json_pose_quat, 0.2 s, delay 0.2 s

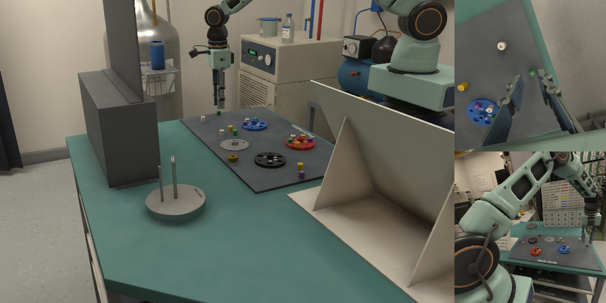R 515 -368 63, -1 -1 -100, -14 -99 1, 29. Base. Camera 1083 847 470, -40 -82 -41, -90 44 0
{"arm": {"position": [0.515, -0.368, 0.063], "rotation": [0.003, 0.997, -0.072, -0.006], "gripper": 0.029}, "base": [0.000, 0.000, 0.000]}

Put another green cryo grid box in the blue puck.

{"arm": {"position": [0.515, -0.370, 0.056], "rotation": [0.004, 0.997, -0.071, -0.001]}}
